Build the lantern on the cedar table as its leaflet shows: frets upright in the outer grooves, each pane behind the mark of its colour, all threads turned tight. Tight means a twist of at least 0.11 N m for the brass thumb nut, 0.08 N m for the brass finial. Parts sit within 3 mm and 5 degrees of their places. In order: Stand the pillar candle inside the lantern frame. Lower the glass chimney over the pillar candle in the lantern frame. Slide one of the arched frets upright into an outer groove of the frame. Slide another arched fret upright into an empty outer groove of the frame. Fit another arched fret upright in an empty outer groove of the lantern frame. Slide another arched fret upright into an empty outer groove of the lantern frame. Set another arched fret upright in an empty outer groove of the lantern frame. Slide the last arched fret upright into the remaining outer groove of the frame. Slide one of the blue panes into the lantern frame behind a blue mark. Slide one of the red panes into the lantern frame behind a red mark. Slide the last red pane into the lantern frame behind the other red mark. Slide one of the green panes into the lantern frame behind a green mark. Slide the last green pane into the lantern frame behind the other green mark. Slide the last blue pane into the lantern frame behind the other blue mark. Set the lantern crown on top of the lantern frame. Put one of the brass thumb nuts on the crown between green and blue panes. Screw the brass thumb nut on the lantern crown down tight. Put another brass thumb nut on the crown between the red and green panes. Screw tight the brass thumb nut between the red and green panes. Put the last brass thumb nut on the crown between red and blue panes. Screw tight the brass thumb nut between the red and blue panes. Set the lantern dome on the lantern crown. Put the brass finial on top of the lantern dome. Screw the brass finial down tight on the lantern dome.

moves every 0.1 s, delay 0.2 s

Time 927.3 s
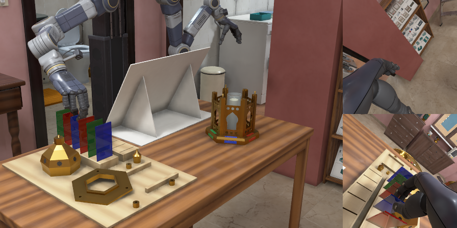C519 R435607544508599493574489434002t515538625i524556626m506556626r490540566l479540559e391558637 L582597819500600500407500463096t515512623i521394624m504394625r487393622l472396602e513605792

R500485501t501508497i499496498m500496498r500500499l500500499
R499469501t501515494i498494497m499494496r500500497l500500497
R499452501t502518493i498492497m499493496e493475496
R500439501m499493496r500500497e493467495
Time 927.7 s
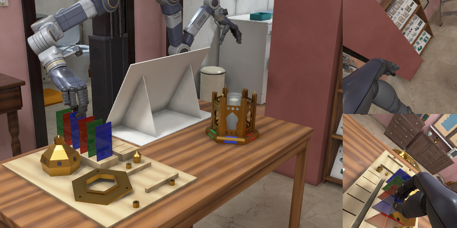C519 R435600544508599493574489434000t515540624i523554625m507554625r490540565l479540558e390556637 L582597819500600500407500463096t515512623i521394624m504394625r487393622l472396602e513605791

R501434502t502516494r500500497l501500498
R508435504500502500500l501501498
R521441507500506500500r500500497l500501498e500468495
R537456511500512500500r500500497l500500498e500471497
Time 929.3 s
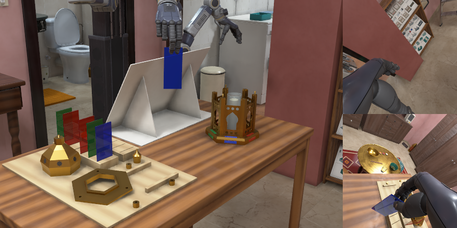C519 R511560569500599489505489401000t515541624i523554625m506554625r490542556l478542551e433520620 L582597819500600500407500463096t515512623i521394624m504394625r487393622l472396602e513605791

R555499538500509500500e564499513
R553500539499508500500e562500519
R552501540500507500500e560503525
R551501541500506500500e560503532
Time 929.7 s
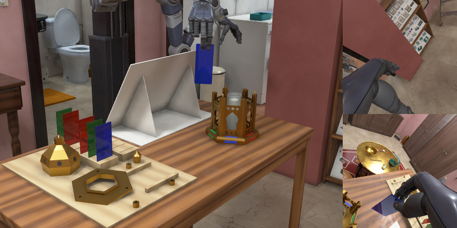C519 R536560585498599489490489401000t515541624i523554625m506554625r490542556l478542551e460518625 L582597819500600500407500463096t515512623i521394624m504394625r487393622l472396602e513605791

R550501541500506500500
R540505533499504500500
R523514520499502500500
R509516508500501499500
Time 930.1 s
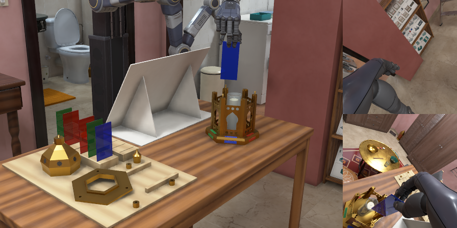C519 R557562601497599489482489402000t515541624i523554625m506554625r490542556l478542551e484520640 L582597819500600500407500462096t515512623i521394624m504394625r487393622l472396602e513605792

hold
R498501500
hold
hold
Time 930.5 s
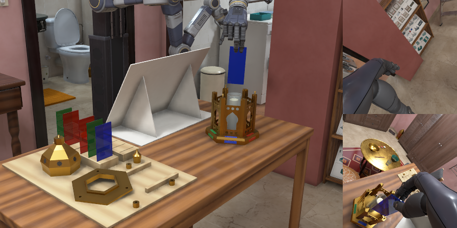C519 R559566603497599489480489403000t515541624i523554625m506554625r490542556l478542551e487523642 L582597819500600500407500463096t515512623i521394624m504394625r487393622l472396602e513605792

hold
hold
R497500499
hold
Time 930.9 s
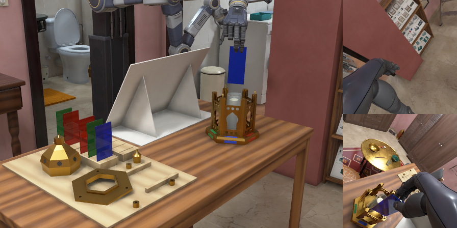C519 R560566603497599489481489403000t515541624i523554625m506554625r490542556l478542551e487523642 L582597819500600500407500463096t515512623i521394624m504394625r487393622l472396602e513605792

hold
hold
R499505501501500499500
R498510502501500498500
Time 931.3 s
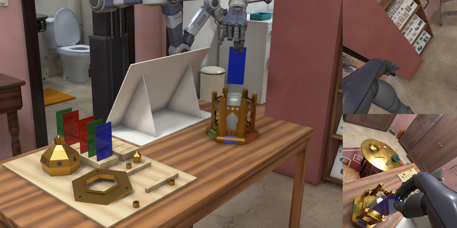C519 R559566603497599489481489403000t515541624i523554625m506554625r490542556l478542551e487523642 L582597819500600500407500463096t515512623i521394624m504394625r487393622l472396602e513605792

R498508501
hold
hold
hold
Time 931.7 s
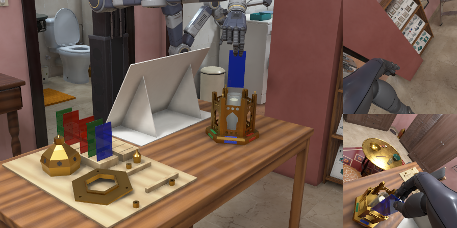C519 R559569603499600490480490402000t515541624i523554625m506554625r490542556l478542551e486525641 L582597819500600500407500463096t515512623i521394624m504394625r487393622l472396602e513605792

hold
R498500500
R498503500
R498505500
hold
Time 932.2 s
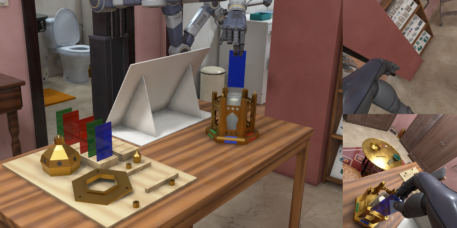C519 R559570603499600490480490402000t515541624i523554625m506554625r490542556l478542551e486525641 L582597819500600500407500463096t515512623i521394624m504394625r487393622l472396602e513605792

hold
R498502500
R498503500
R499503500
Rt501515494i498491496m500494497r500501499
hold
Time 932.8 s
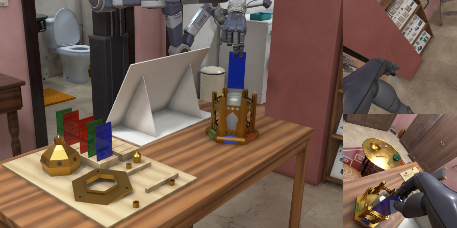C519 R559571603499599490480490402000t515541624i523554625m506554625r490542556l478542551e486526641 L582597819500600500407500463096t515512623i521394624m504394625r487393622l472396602e513605792

R498503500
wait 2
R499501500
R499498500
R498497500500499500500
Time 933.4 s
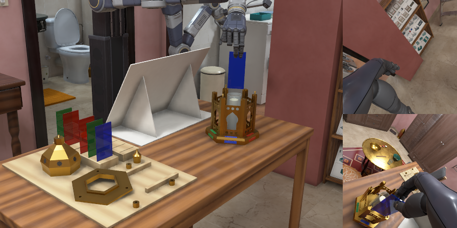C519 R559571603499599490480490402000t515541624i523553625m507554625r490543555l478542551e486526641 L582597819500600500407500463096t515512623i521394624m504394625r487393622l472396602e513605792

R498495500
R498495501499500499500
hold
hold
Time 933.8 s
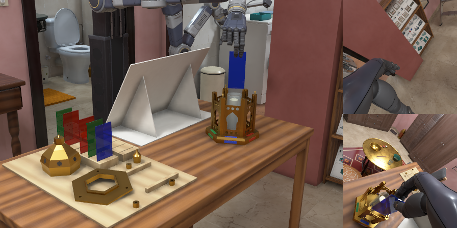C519 R560570603499599490481490402000t515541624i523553625m507554625r490543555l478542551e486525640 L582597819500600500407500463096t515512623i521394624m504394625r487393622l472396602e513605792

hold
R499500499501501501500
R499500499502503502500
hold
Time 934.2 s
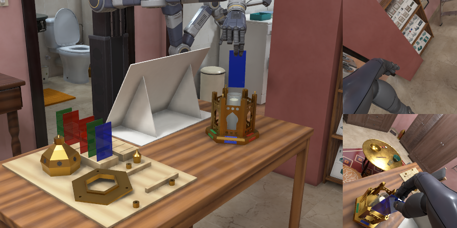C519 R560569603500599489481489402000t515541624i523553625m507554625r490543555l478542551e486525641 L582597819500600500407500462096t515512623i521394624m504394625r487393622l472396602e513605792

hold
hold
hold
hold
